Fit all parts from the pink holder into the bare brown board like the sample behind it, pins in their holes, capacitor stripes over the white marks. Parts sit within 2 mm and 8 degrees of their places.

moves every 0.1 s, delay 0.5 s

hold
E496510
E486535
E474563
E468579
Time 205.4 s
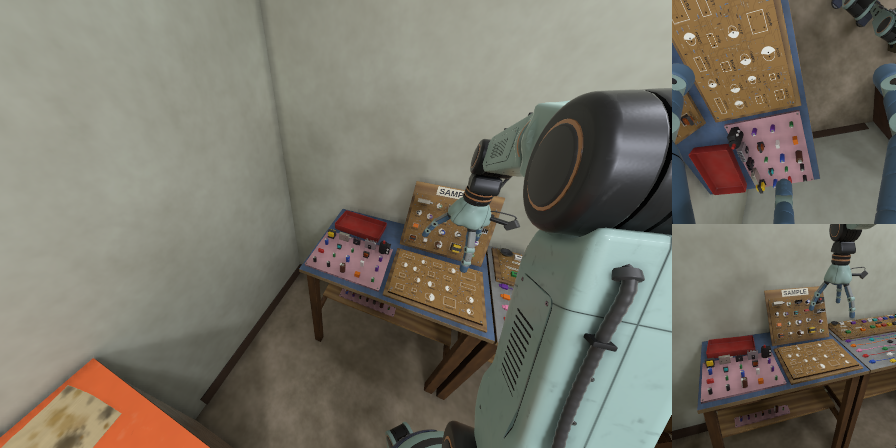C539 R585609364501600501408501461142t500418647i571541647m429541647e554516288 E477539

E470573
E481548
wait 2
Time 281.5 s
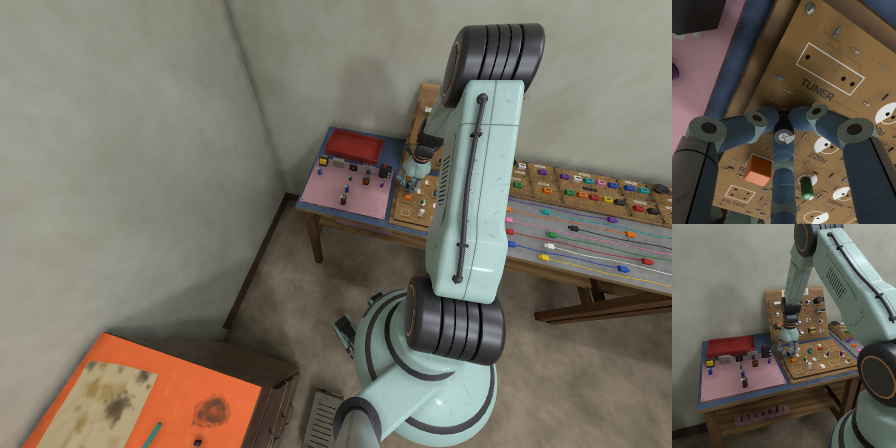C561 R574674393501600503596500472010t500486646i511507646m488506646e556544340 E468561

R500500500t500497500i503502500m497501500
R500499500t500495500i504502500m496502500
R500493500t500492500i507504500m493504500
R497487500t500494500m495504500
R483483504500501500500t500497500i504502500
R467481508500502500500
R453485511499504500500
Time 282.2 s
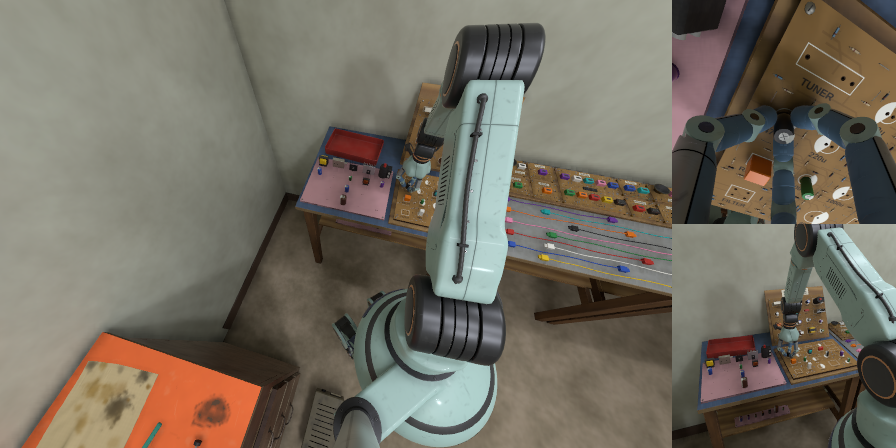C561 R574674393501600503596500472017t500483646i514508646m485508646e556543340 E468561

R443490514499505500500
R439493515500504501500
R439494515500504501500
R439494514500505501500
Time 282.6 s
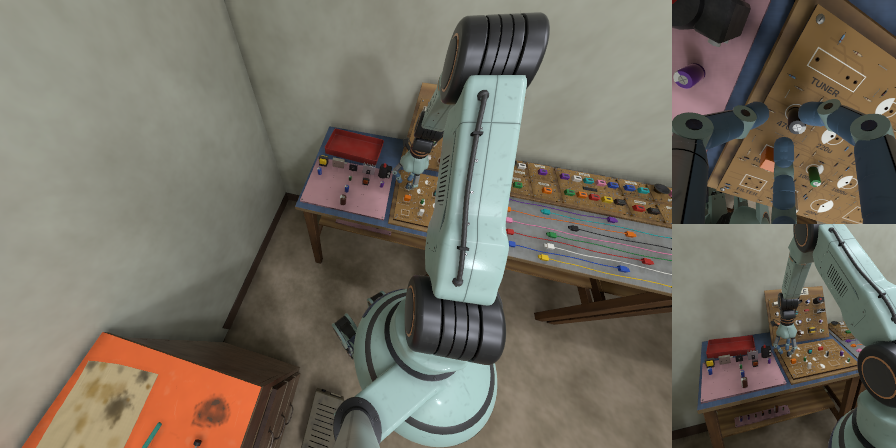C561 R567667395501600503596500471029t500477646i519511646m481511646e552539338 E468561

R438493514499505500500
R438493515499505500500
R440493515500505501500
R439494515500505501500
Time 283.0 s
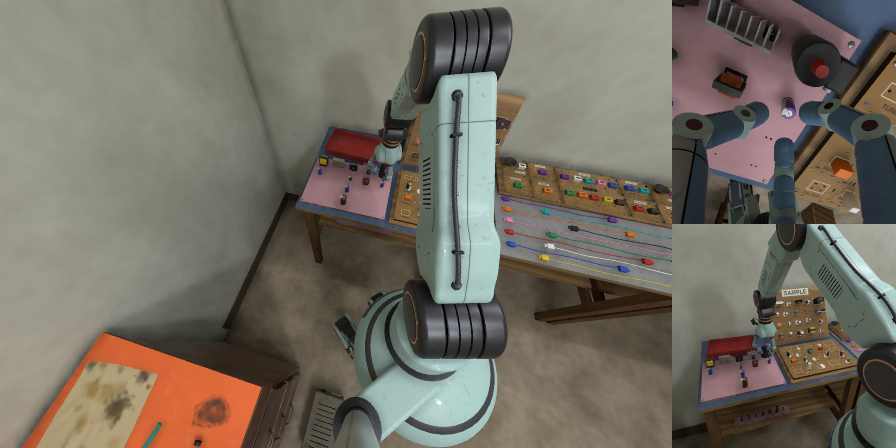C561 R541663402501600502593500464029t500477646i520511646m480511646e539540338 E468561

R441496514500504501500
R445505513500504501500
R452516511500505501500
R469525507500504501500
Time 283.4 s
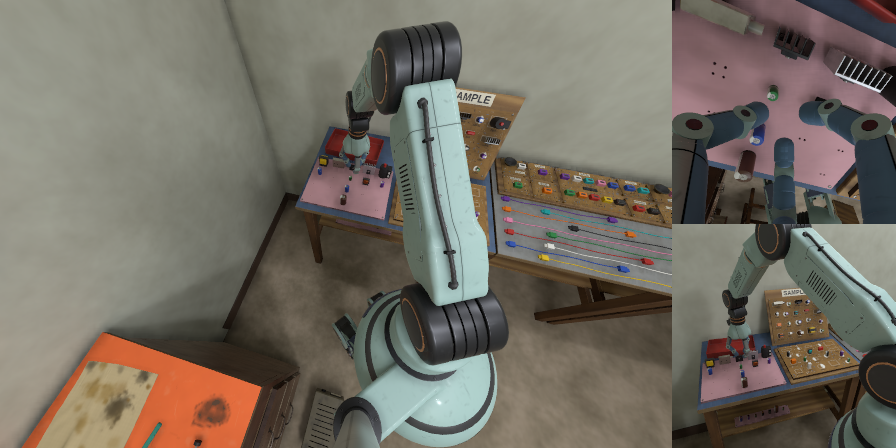C561 R513660408501600501590500457029t500477646i520511646m480511646e526545339 E468561

R486529504500502501500
R497527502
R500521500
R500514500
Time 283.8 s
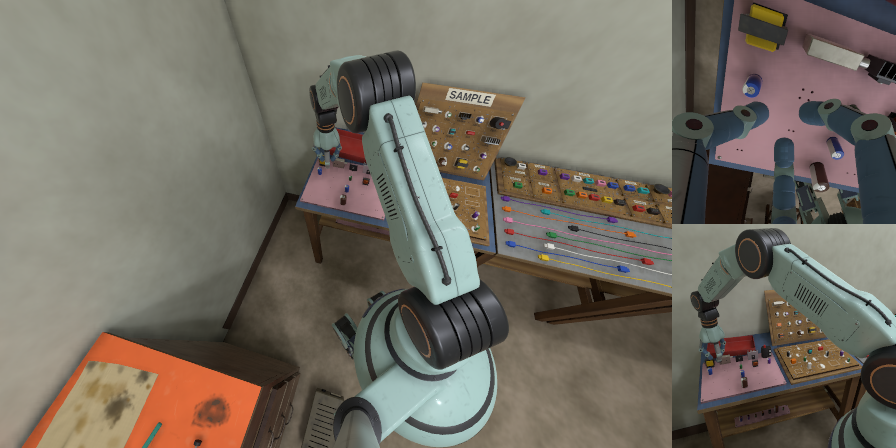C561 R489662414500600501587500450029t500477646i520511646m480511646e515557342 E468561

R500509500
R501505500
hold
hold
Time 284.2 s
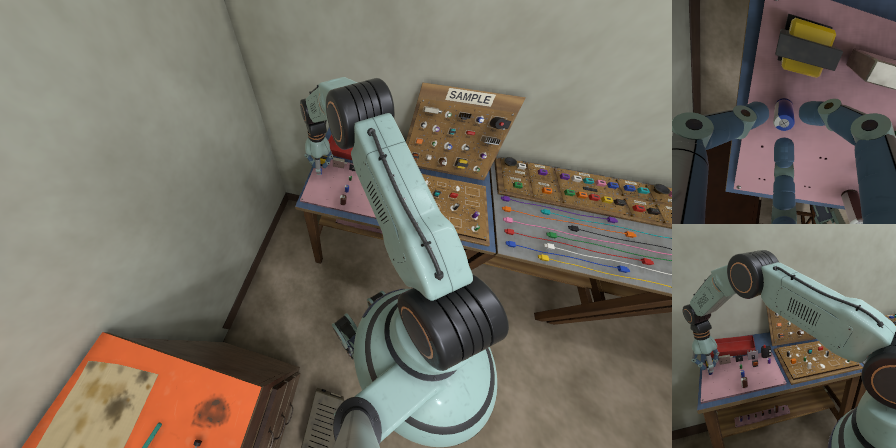C561 R485673415500600500586500449029t500477646i520511646m480511646e512566345 E468561

hold
Rt500504500i496498500m503498500
R499499500
R499499500500501499500t500504500i496498500
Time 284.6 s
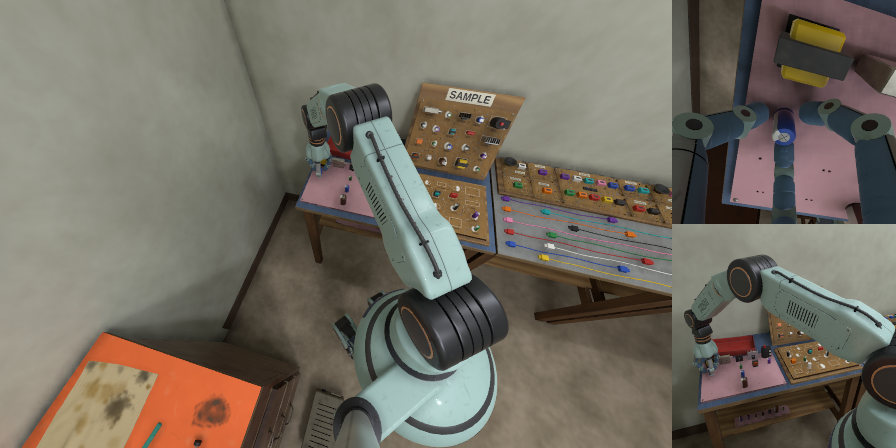C561 R486676415499600500586501449029t500477646i520511646m480511646e512567346 E468561

R500500500501501499500t500504500i496498500m503498500
Rt500504500i496498500m503498500
Rt500504500i497498500m503498500
Rt500500501i499499500m500500501
Rt500503498i495497497m504498498
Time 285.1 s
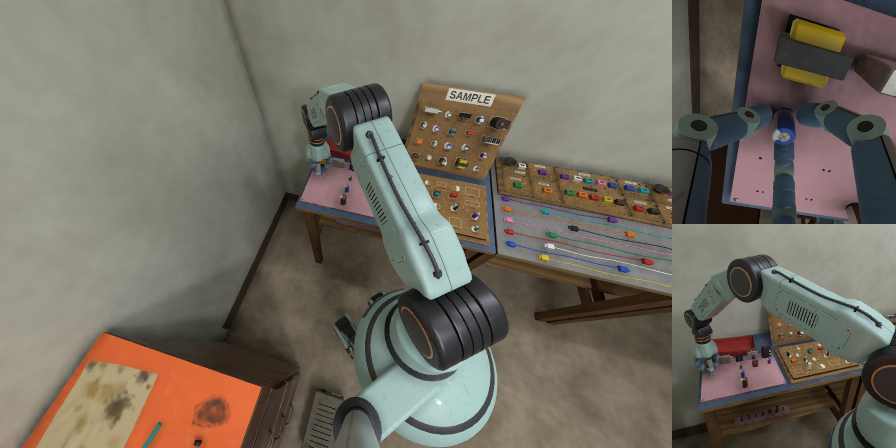C561 R485675415500600501586500448022t500481646i516509646m483510646e512567346 E468561

Rt500506496i491495495m508495495
R500499500t500504498i495497497m505497497
R500495500t500504498i494496497m505497497
R501488499500498500500t500505498i493495496m507497497
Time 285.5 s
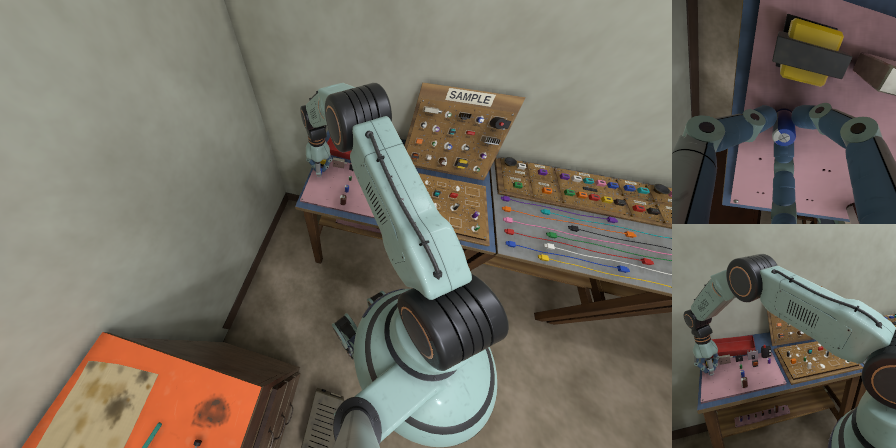C561 R485676415500600501586500448016t500485647i514508647m485509647e512567345 E468561

R505473499500492500500t500506497i492495496
R513462498499484500500m507496497
R531465495499474500500
R549476492500466500500t500506497m508496496
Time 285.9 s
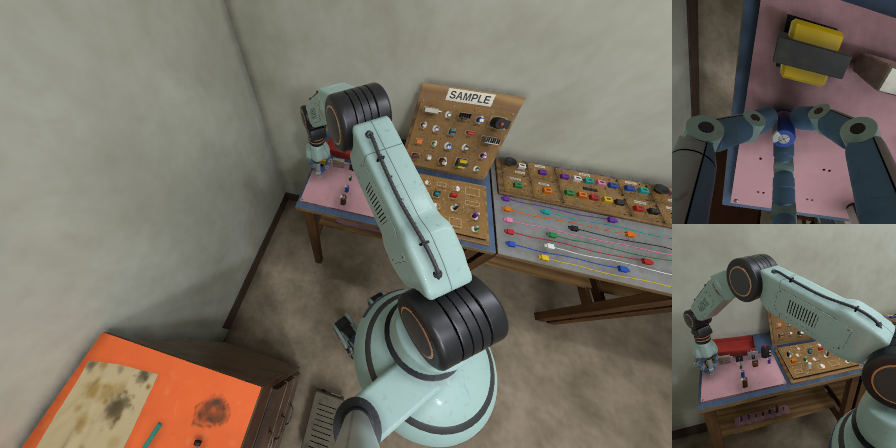C561 R485675415500600501586500448014t500485646i512507646m486508645e512566345 E468561

R558488491500463500500t500507497i490494495m509495495
R561497491499463499500t500508496i489494494m511494494
R563501490499463499500t500509496i489493493
R563501490500462500500i489493494
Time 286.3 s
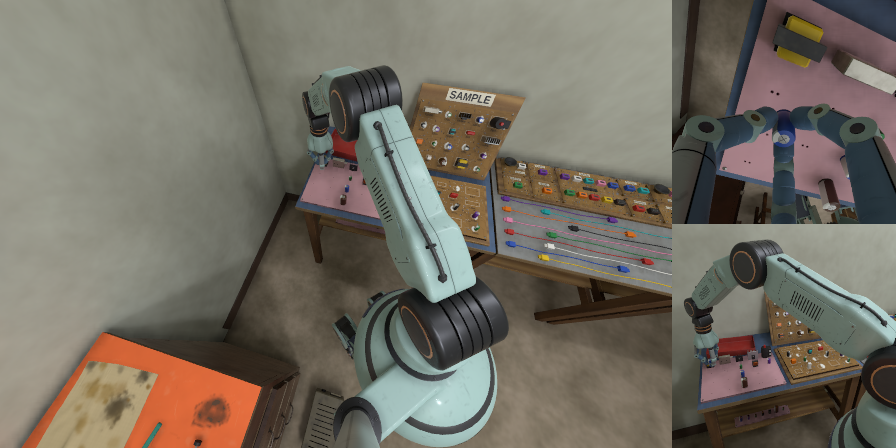C561 R493661414500600501596500471013t500486645i512507646m486508646e516555342 E468561

R564500490500462500500
R564500490500462499500
R562501490499462499500
R561501490499462499500
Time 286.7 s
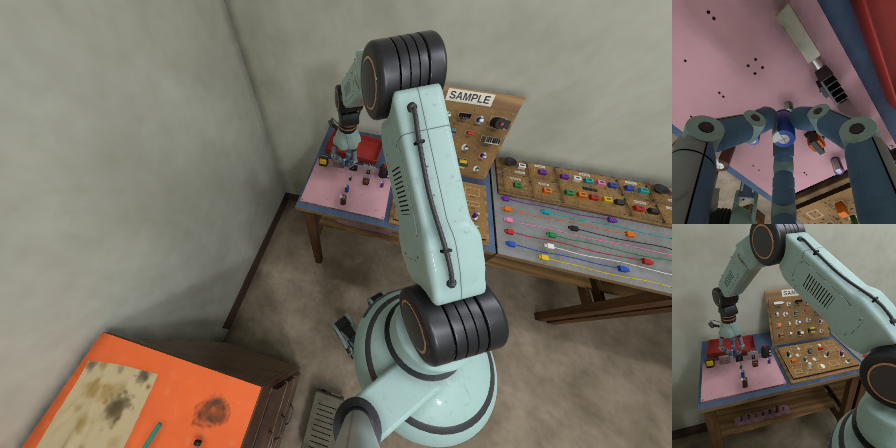C561 R519659409500600501597499526013t500486645i512507645m486507645e529544340 E468561

R562501490500463499500
R563501490500462499500
R562500490500462499500
R562501490499462499500
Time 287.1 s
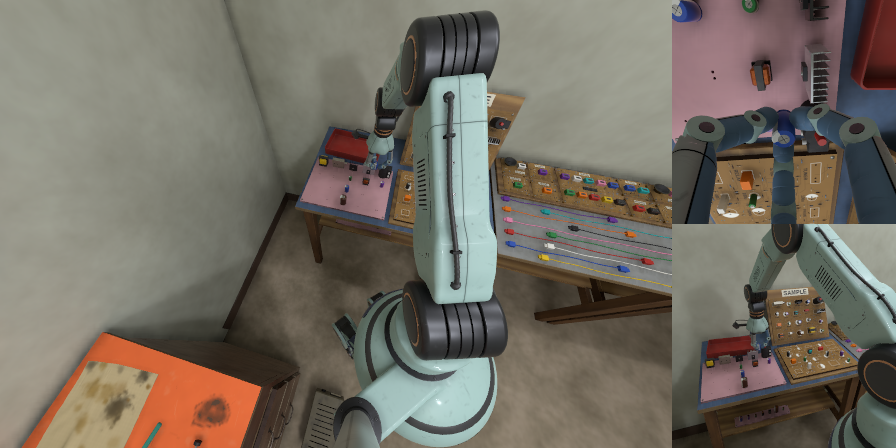C561 R547659405500600501567499575013t500486645i512507646m486507645e542540338 E468561

R563501490499462499500
R563501491500462499500
R562501490500463500500
R561501490500462500500
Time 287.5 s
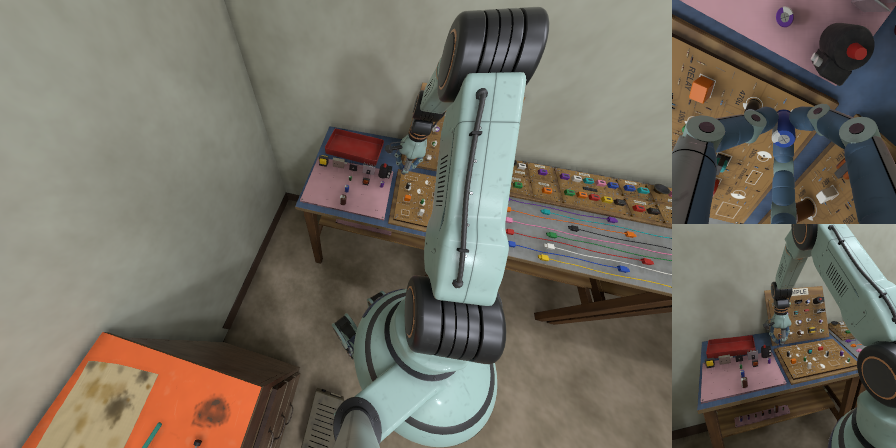C561 R575659400500600501516499599013t500486645i512507646m486507645e556539337 E468561

R553506492500462499500
R543512494500464499500
R527517496500470499500
R514518498500478499500
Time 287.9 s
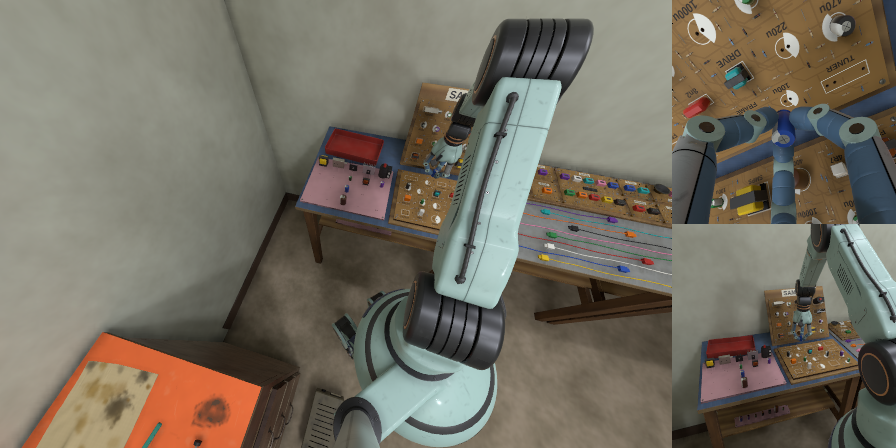C561 R603659395500600501460499592013t500486645i512507646m486507645e570542336 E468561

R505514499500488499500
R501507500
hold
hold
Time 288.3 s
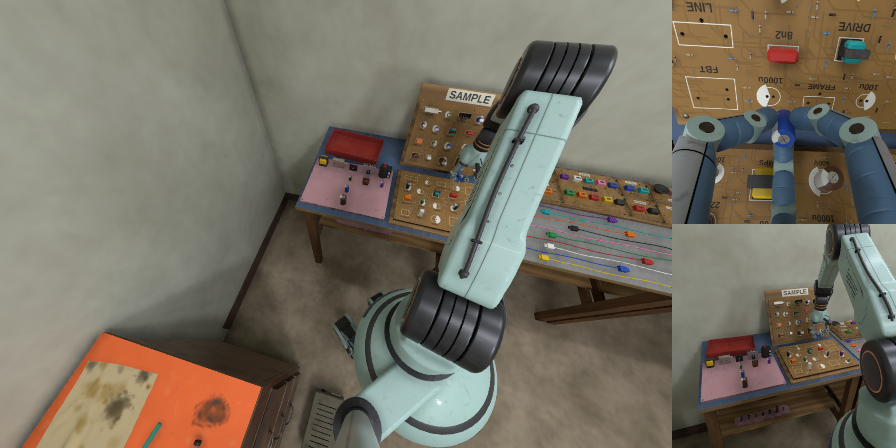C561 R622664392500600501420500559013t500486645i512507646m486507645e581549336 E468561

hold
R500505500500498500500
R500509500499497501500
R500509500499498501500
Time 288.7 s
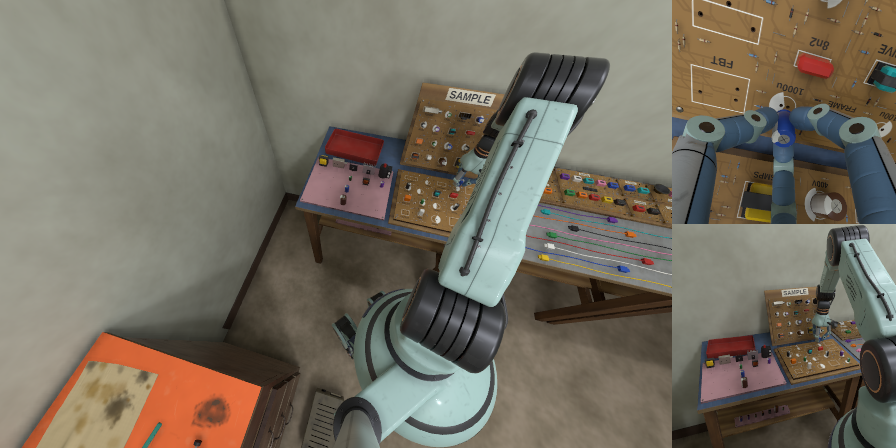C561 R623668392501600501414501551013t500486645i512507646m486507645e583551337 E468561

R500507500
R499507500
R499506500
R500504500
hold
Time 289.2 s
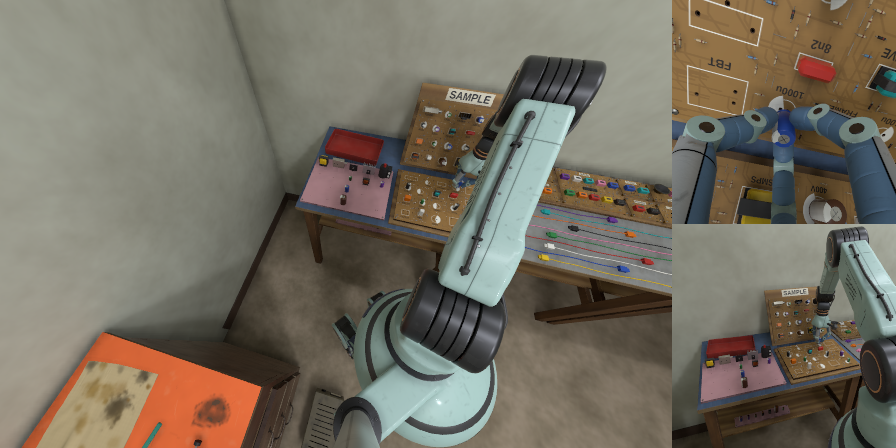C561 R623670392500600500412500548013t500486645i512507646m486507645e583553338 E468561

hold
R500501500t500505498i494496497m505497498
R500500500t500499500i499500500m501500500
Rt500498500i502501500m498501500
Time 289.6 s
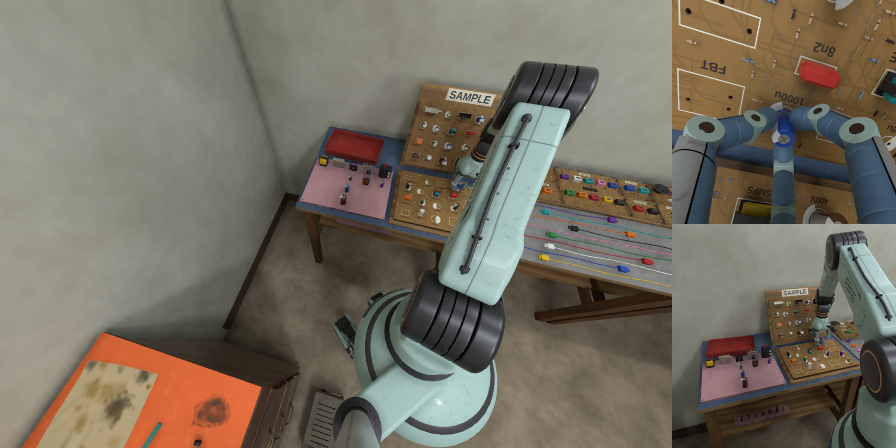C561 R623673392500600500412500548012t500486645i512507646m487507645e584555339 E468561

R500498500t500496500i503502500m497502500
R500493500
R499486500500499500500i502501500
R491475500500497500500t500498500i503501500
R479468501500496500500t500498501i503501501m499501501
R460475503500493500500t500498501m499501501
R445488504500490500500i502501501m499501501
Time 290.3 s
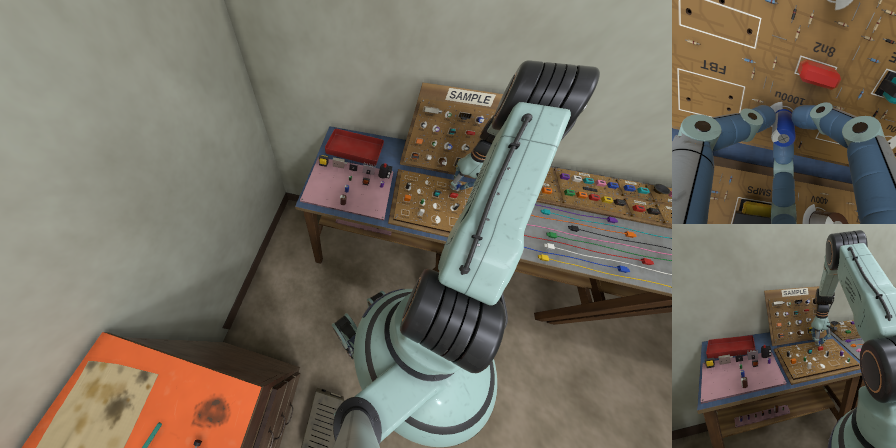C561 R623672392500600500412500548019t500482646i515509646m484509646e583554338 E468561

R439497505500489500500t500499500i501501500m499501500
R437500504500489501500
R438501504500490501500
R438501504500490500500
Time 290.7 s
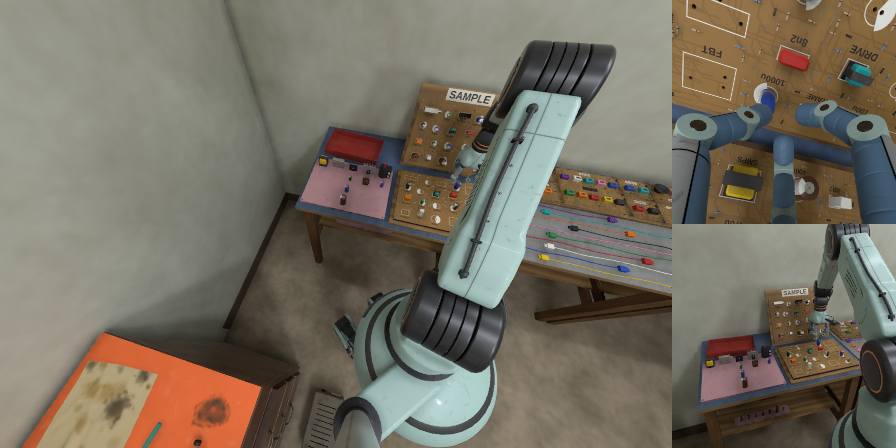C561 R613661393500600500409500542024t500480646i517510646m482510646e576544336 E468561

R437501504500489500500
R439502504500490501500
R444508504500490501500
R451515503500490501500
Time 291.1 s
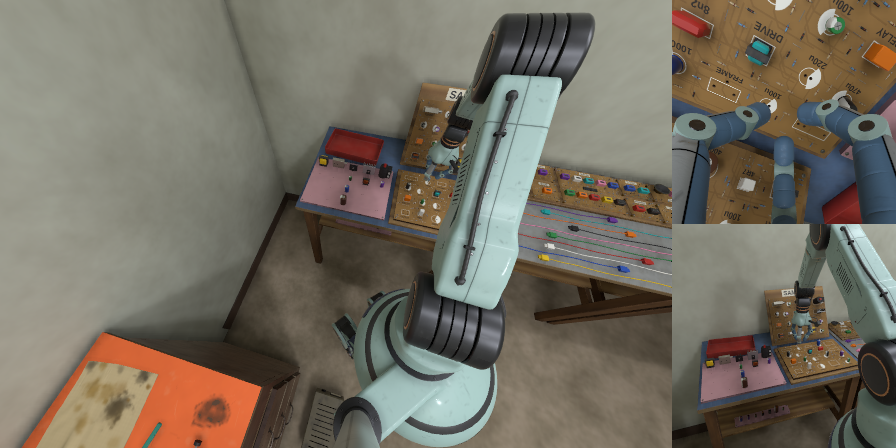C561 R586660395500600501404500526026t500479646i518511647m482511646e561538336 E468561

R466523502500491501500
R483527502501494501500
R494525501
R499519500500499500500
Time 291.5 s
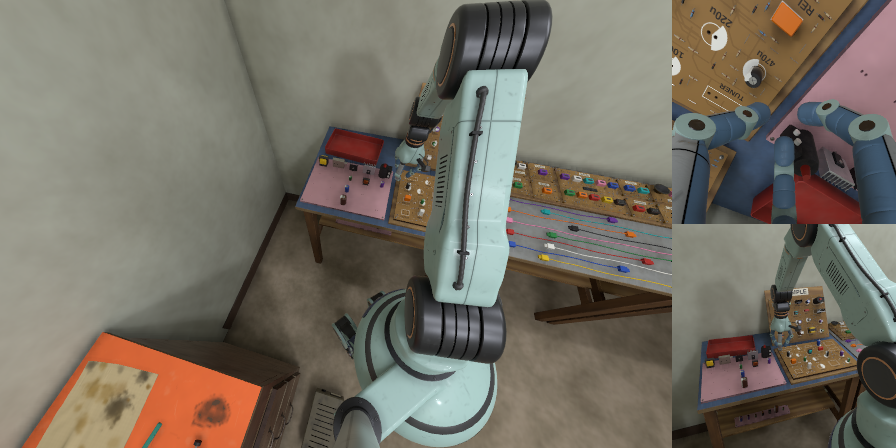C561 R559662397501600501401501511026t500479646i518511647m482511646e548537337 E468561

R500513500
R500509500
R501505500
hold
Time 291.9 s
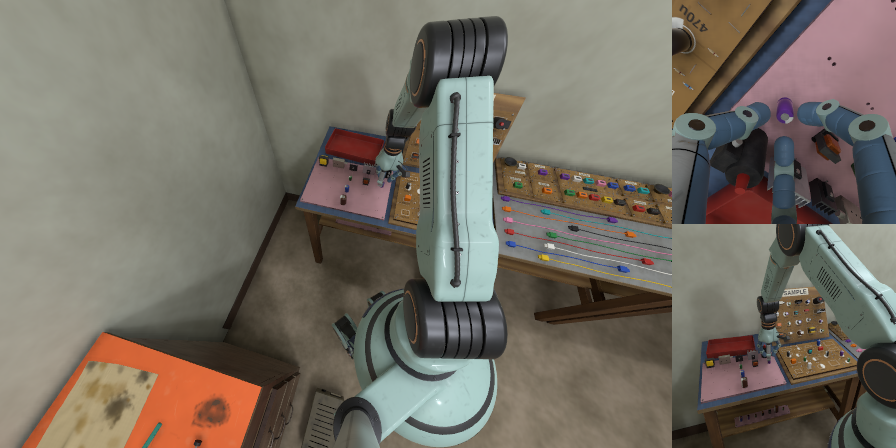C561 R549672397500600501400500501026t500479646i518511647m482511646e543544341 E468561

hold
hold
R499499500t500505500i496498500m504498500
hold
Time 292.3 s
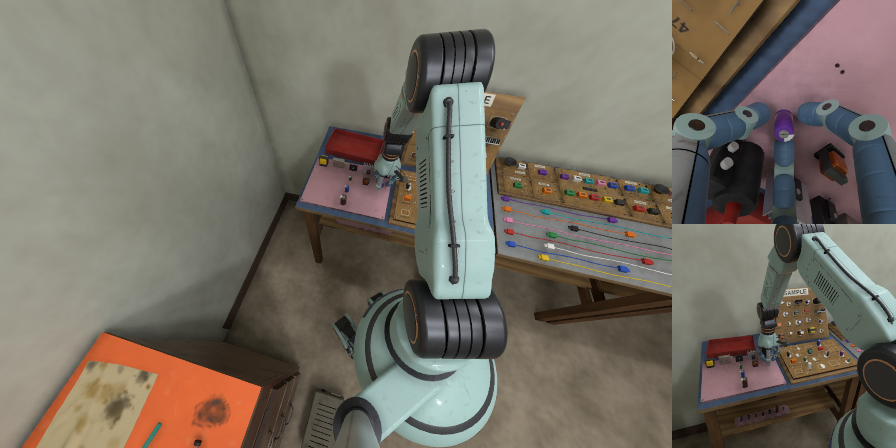C561 R549677398500600501400500501026t500479646i518511647m482511646e543547343 E468561

Rt500505500i496498500m504498500
Rt500505500i496497500m504497500
Rt500501500i499499500m500499500
Rt500504499i495497498m505497498
Rt500507497i491495495m509495495
Rt500505498i493496497m507496497
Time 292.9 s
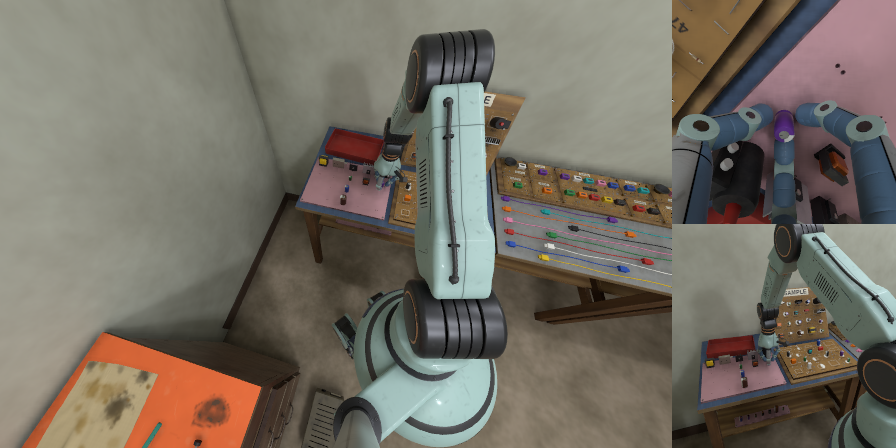C561 R549677398500600501400500501019t500483646i515509647m484509646e543546343 E468561

Rt500505497i493496496
R500499499i492496496m507496496
R500495499
R501488500
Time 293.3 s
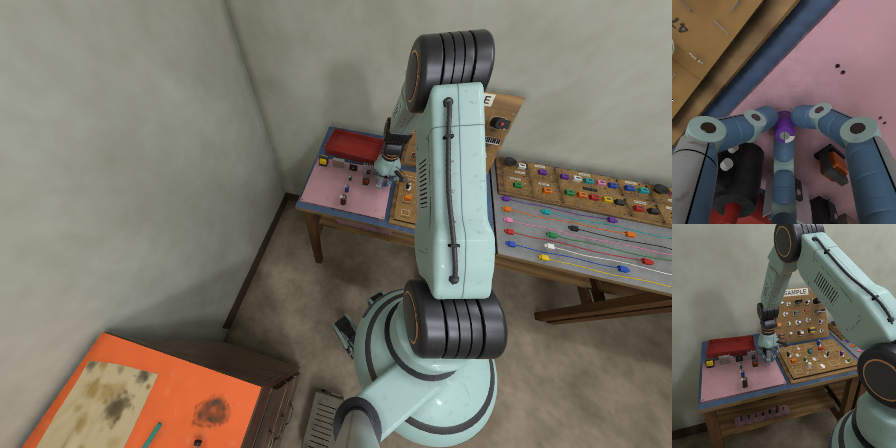C561 R549677398500600501400500501013t500486646i513507646m487507646e543546343 E468561

R506475499500501500500t500506498
R514466497
R531470493
R548479489
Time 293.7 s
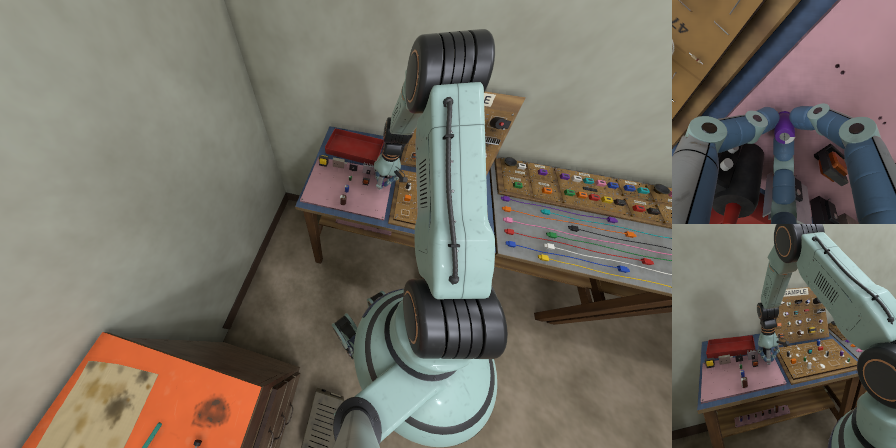C561 R549676397500600501400500501011t500487646i512507646m488507646e543546342 E468561

R555490487500500500500
R555498487
R548505489t500506497i492495496m508496496
R539511491m509495496
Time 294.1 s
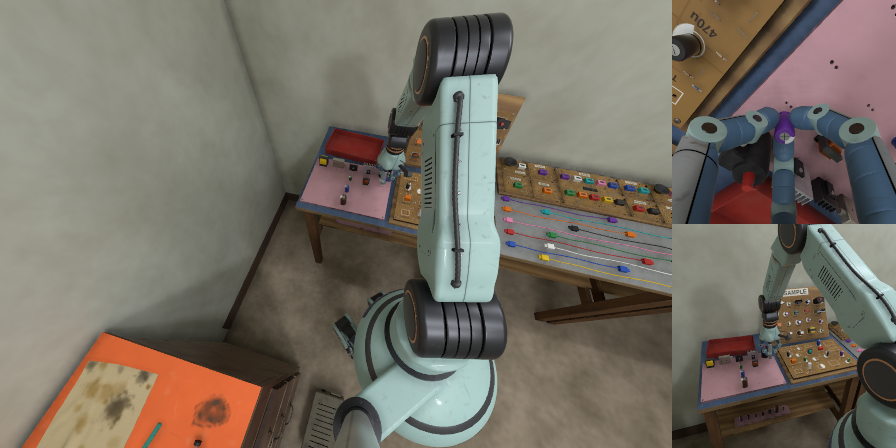C561 R554665396500600501400500502011t500487646i512507646m488507645e547537337 E468561

R525516494t500507496i491494495
R512517497
R504513499m509495495
R501507500
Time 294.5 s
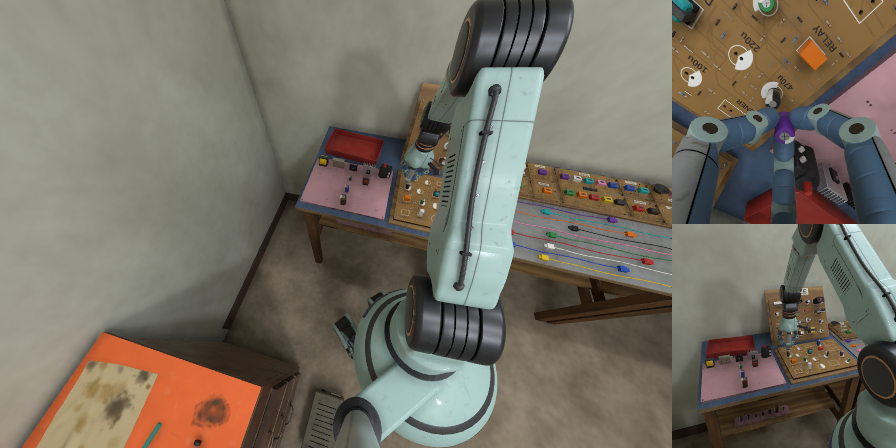C561 R577661390500600501400500502011t500487646i512507646m488507646e558536334 E468561

hold
hold
hold
R500505500499502500500
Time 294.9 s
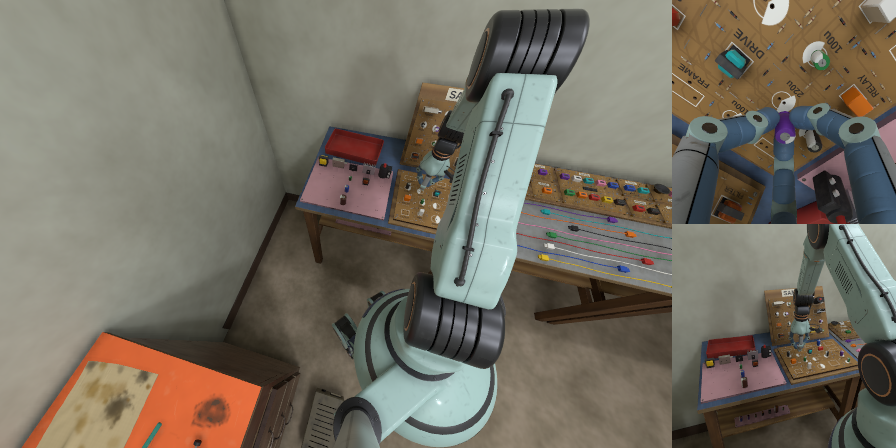C561 R587668388500600501400500502011t500487646i512507646m488507646e563540336 E468561

R500509501498503500500
R500509501
R500507501
R500507500
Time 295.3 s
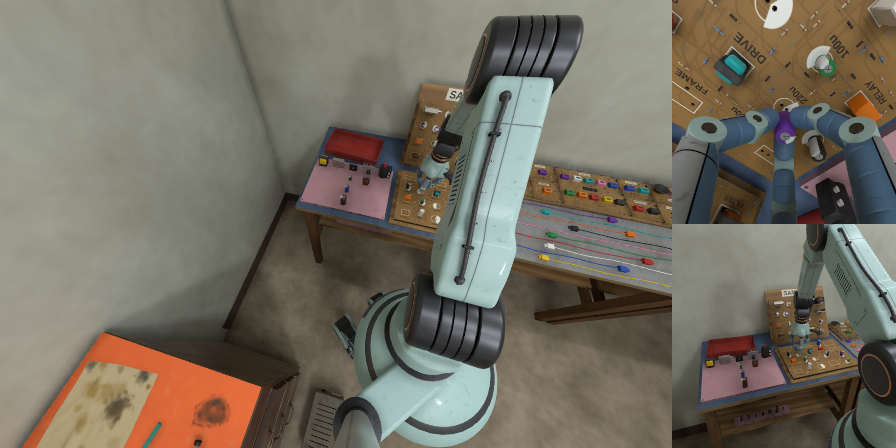C561 R587669388500600501400500502011t500487646i512507646m488507646e563540337 E468561

R500506500
R500504500
Ri489495494
Rt500508497i488495494m509494495
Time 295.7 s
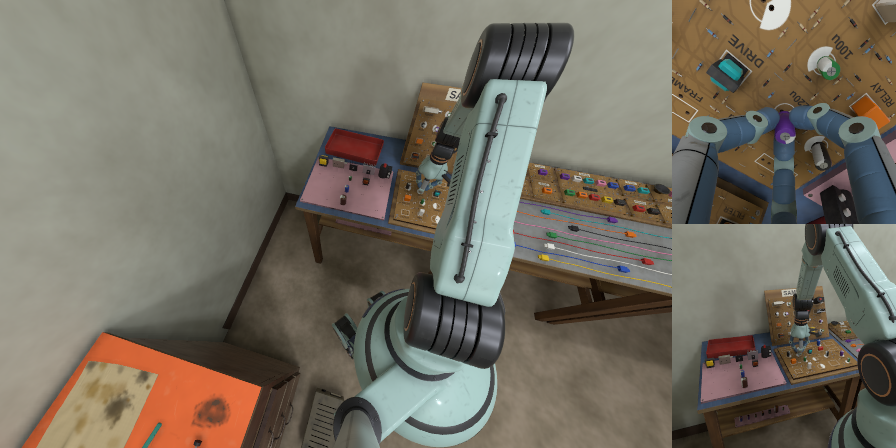C561 R587673388500600499400500504011t500487646i512507646m488507646e564543339 E468561

hold
Rt500506497i491496496m507496496
R500501500t500502499i497498499m503499499
R500500500t500499500i501500500m499501500
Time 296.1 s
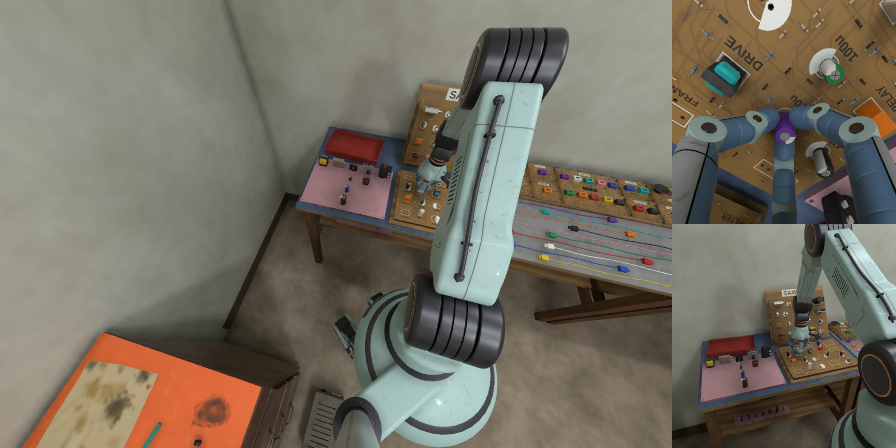C561 R587674389500600499400500504011t500487645i512506646m488507645e564544340 E468561

Rt500497500i503501500m498501500
R500499500t500495500i504502500m496502500
R500493500t500489500i509505500m491505500
R498486500m492505501
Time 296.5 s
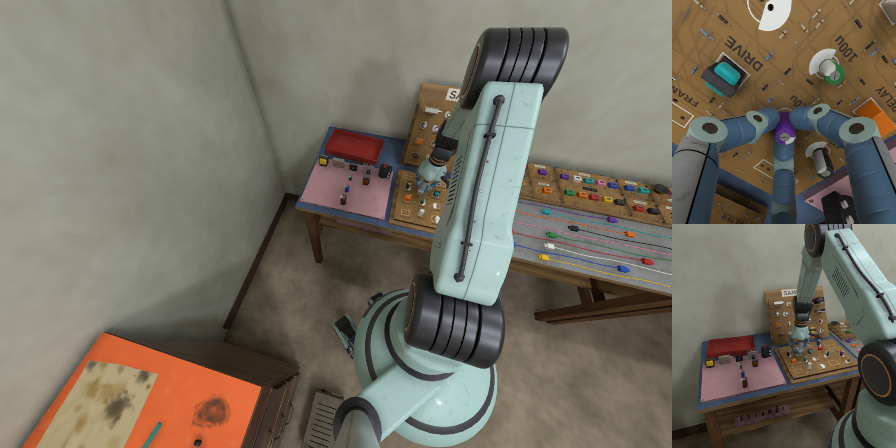C561 R587674389500600499400500504011t500487646i512507646m488507645e564544339 E468561

R488481502500498501500
R476480506500496501500i502502501
R462485510500495500500
R451492512500493500500
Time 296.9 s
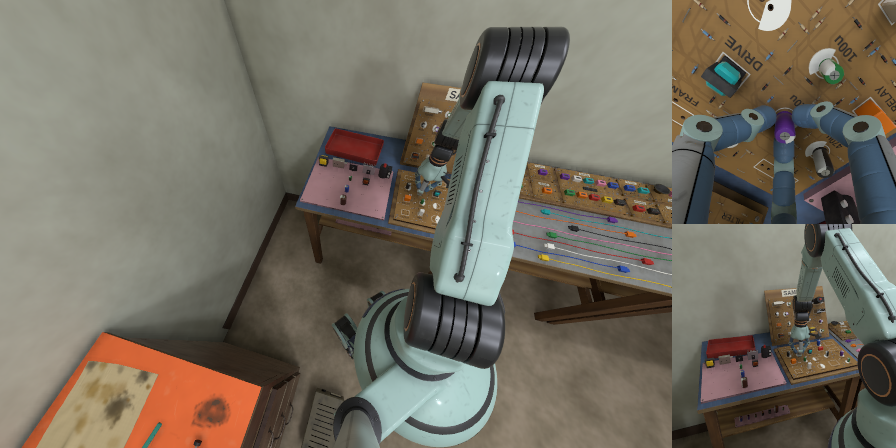C561 R587673388500600499400500504022t500481646i517509646m484509646e564543339 E468561

R447496514500492500500t500500501
R447497514500493500500
R447498513501493500500
R447499513501492501500
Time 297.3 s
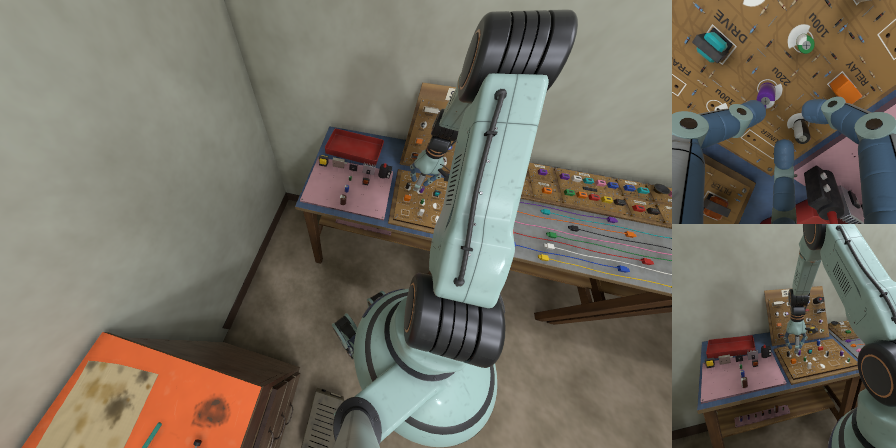C561 R577665391500600500400500499035t500475646i522513647m478513646e557538336 E468561

R452502512500492501500
R458508511500493501500
R470515508501494500500
R483520504501496500500
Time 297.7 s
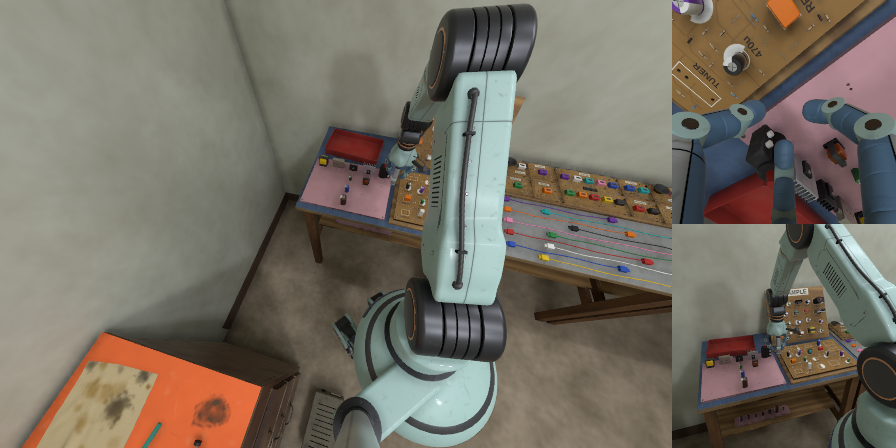C561 R553664397501600500401501488035t500474647i522513647m478513646e545538337 E468561

R493521501500498501500
R499519501
R501514500
R500509500
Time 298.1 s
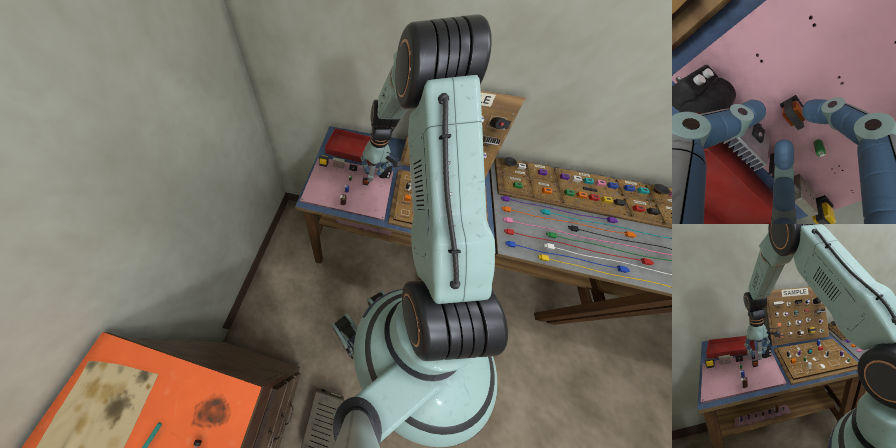C561 R535667402500600500403500477035t500475647i522513647m478513646e536543340 E468561

R500504500
hold
hold
hold
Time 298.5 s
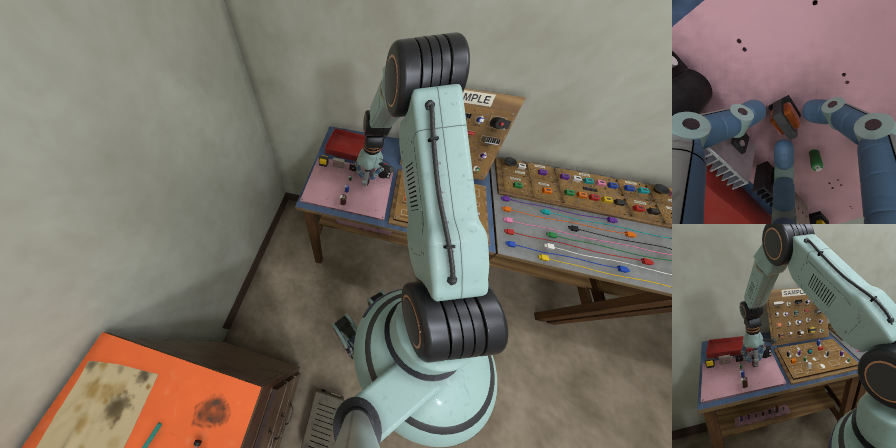C561 R533675402500600500403500475035t500475647i522513647m478513646e535548343 E468561

R500501500t500506500i495497500m504498500
hold
R500500500t500506500i495497500m504497500
R500499500501500499500t500504500i496497500m504497500
Rt500502499i497498499m502499499
Rt500506497i492496496m507496497
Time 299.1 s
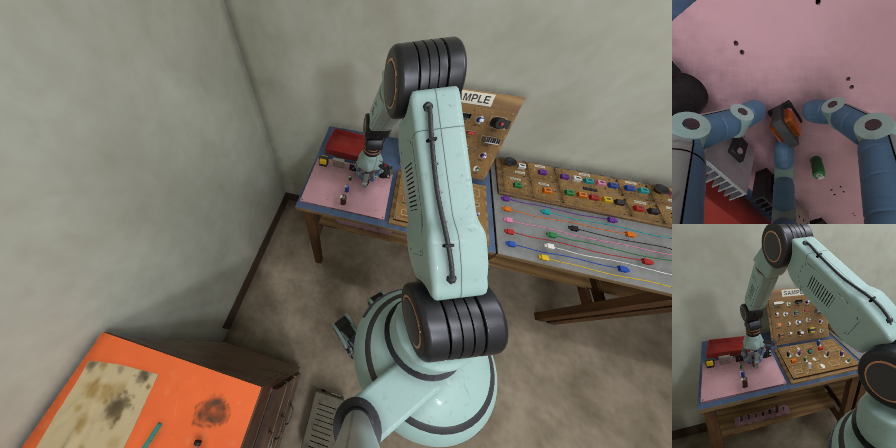C561 R533676402500600501403500475034t500475647i522513647m478513646e535549344 E468561

Rt500510495i488493493m511494494
Rt500511495i487492493m512493494
Rt500512495i486491493m514492493
R500499500i486491492m515491492
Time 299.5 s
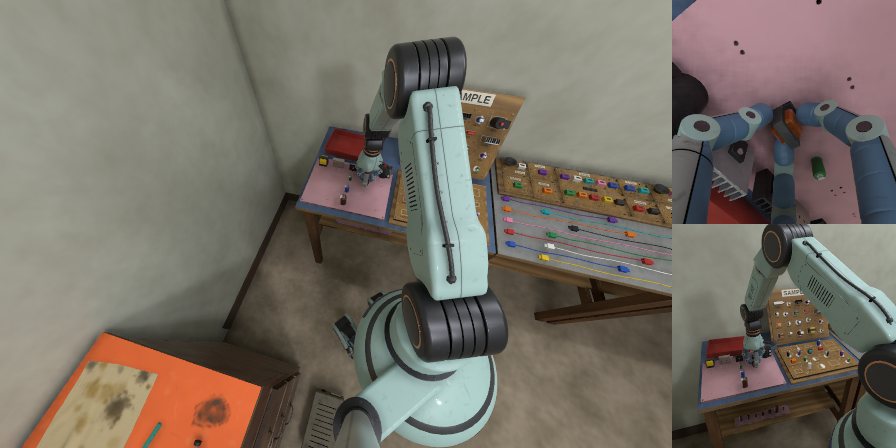C561 R533676402500600501403501475022t500481647i517510647m482510647e535549344 E468561

R500495500
R501488499
R506479493t500511495i487492493m513492493
R513474486
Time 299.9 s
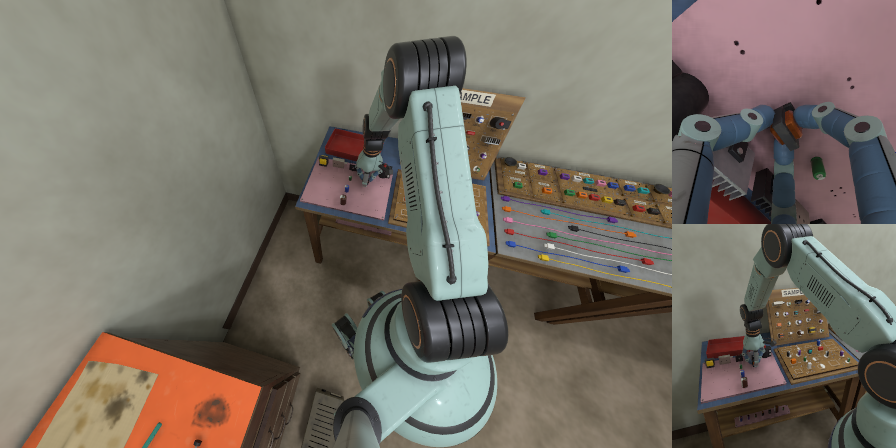C561 R533676402500600501403501475019t500483646i515509646m484509646e535549344 E468561

R523479475
R532488464t500510496i488492494m512493494
R537495460
R537498460t500510495i489493494
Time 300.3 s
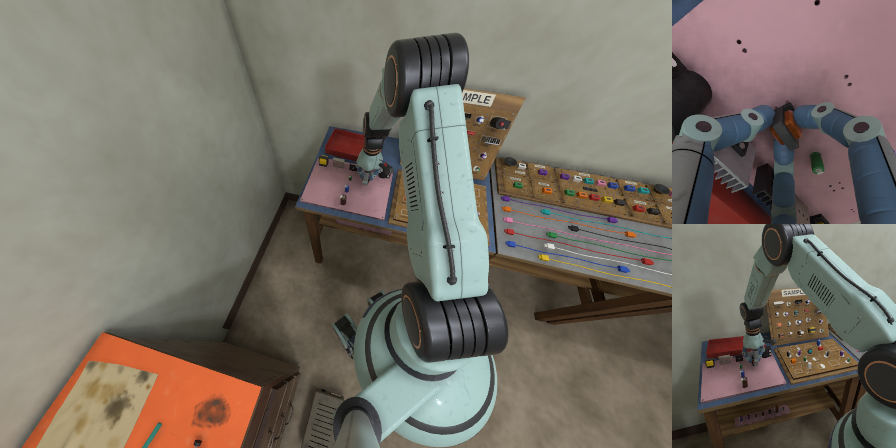C561 R534672402500600501403501475019t500483646i515509646m484509646e536545341 E468561

R536499461m511493494
R535499462t500509496i490493495m511494495
R530501467
R526503472i489493494m511493495
